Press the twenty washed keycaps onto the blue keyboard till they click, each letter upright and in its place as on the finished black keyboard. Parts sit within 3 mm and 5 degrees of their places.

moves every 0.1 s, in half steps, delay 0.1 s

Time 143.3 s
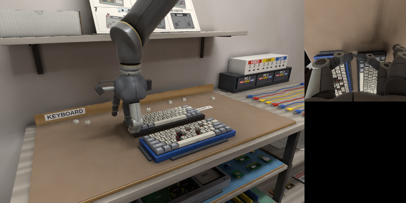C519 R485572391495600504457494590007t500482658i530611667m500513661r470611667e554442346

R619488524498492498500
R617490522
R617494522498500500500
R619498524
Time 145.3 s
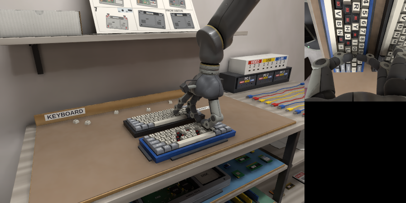C519 R537576402494600503454495589007t500482658i530611667m500513661r470611667e579436343

Rt500499500m500501500r500500499
Rt500498499m500503500r500500499
Rt500497499m500504500
Rt500499500m500503500r500501500
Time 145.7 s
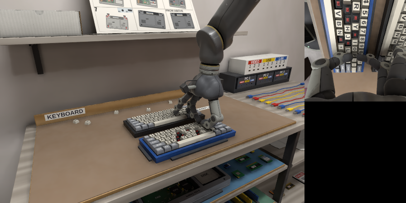C519 R537576402494600503454495589011t500481657i530611667m500515661r470611667e579436343

Rt500498500i500507495m500505500r500506496
R500496500502500498500t500490501i500510493m500512500r500508495
R500492500506498497500t500486502i500510492m500515500r500509493
R500490500508498497500i500507494r500507494
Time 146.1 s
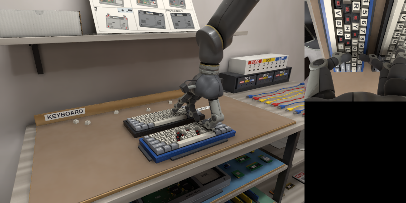C519 R537575402495600505453494588030t500473658i530620661m500526661r470619661e578435342

R500490500506500497500t500493501r500505496
hold
Rt500499499i500502499
hold
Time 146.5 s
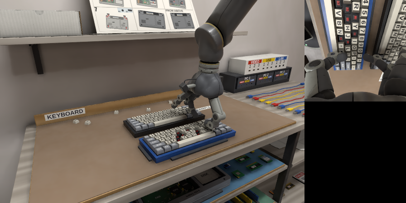C519 R537574402496600507453492588042t500466659i530625657m500532661r470625657e577434340

hold
Rt500506500m500495500
R500502500t500513500m500487499
R500504500
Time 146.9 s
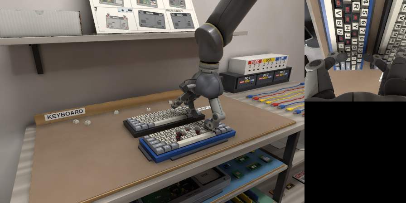C519 R537574402496600507453492588032t500471658i530623659m500527661r470624657e577434340

Rt500506500m500497500
R500502500t500498499i500500499m500499499r500499501
R500502500502502500500t500498500i500502498m500497500r500500499
R500504500t500502500m500495500
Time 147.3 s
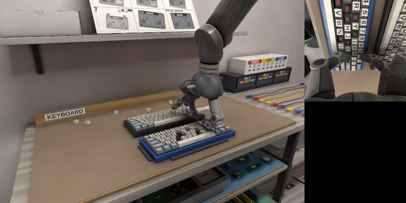C519 R537575402496600507453492588022t500476658i530621660m500522660r470624658e577434341

R500502500500500500500t500504500
R502502500t500501500m500499500r500503497
R502502500t500502499i500501499m500498499r500502498
R500504500t500500499i500503497m500499500r500505496
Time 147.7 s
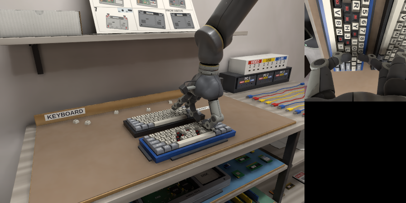C519 R537576402496600507454492588016t500478658i530622660m500517660r470620661e577434341

Rt500501499i500501499m500498499r500503497
R500504500t500502500i500504496m500500501r500506495
R500504500t500501500i500503497m500498500r500503497
Rt500503501i500505496m500498501r500505496
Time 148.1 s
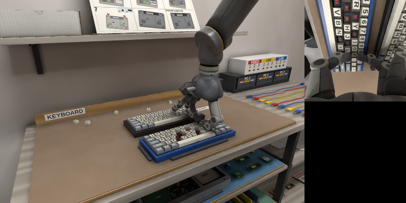C519 R537576402496600507454492588013t500480657i530620661m500516660r470621660e577435342

Rt500505500m500495500
Rm500495500
Rt500504500m500495500
Rt500499500m500495500
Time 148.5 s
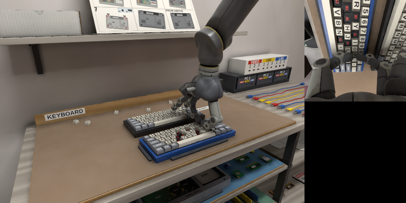C519 R537576402496600507454492588004t500483658i530625657m500511660r470624657e577435341

Rt500500499i500499500m500499499r500499500
Ri500496503m500500499r500497503
Rt500503500i500493506m500499499r500493505
Ri500495504r500492506
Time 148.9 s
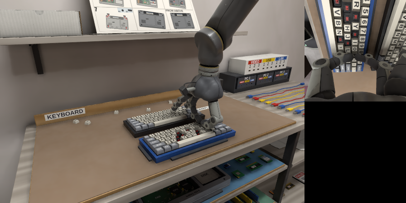C519 R537577402496600507454492588003t500483657i530621660m500509659r470622659e577435342

Rt500502500i500496503r500497503
Rt500501500i500501500m500502500r500505496
R500498500t500499500i500505496m500505501r500505496
R500494500t500490502i500506495m500515501r500505496
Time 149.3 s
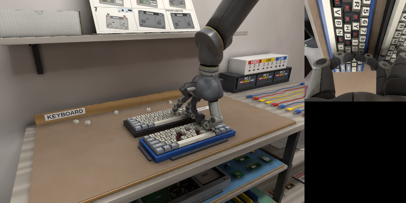C519 R537576402496600507454492588003t500484658i530620661m500510659r470618663e577435341

R500490500t500481500i500505496m500522501r500505496
R500490500t500484500r500508493
R500494500r500505496
R500496500r500503497
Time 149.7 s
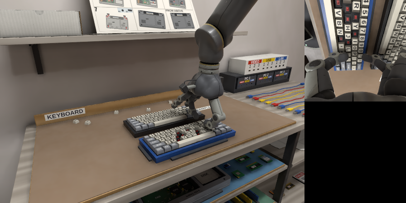C519 R537574402496600508454492588038t500468658i530625657m500530660r470623659e577434340

Rt500499500
hold
hold
R492490515502500502500t500494506m500510511
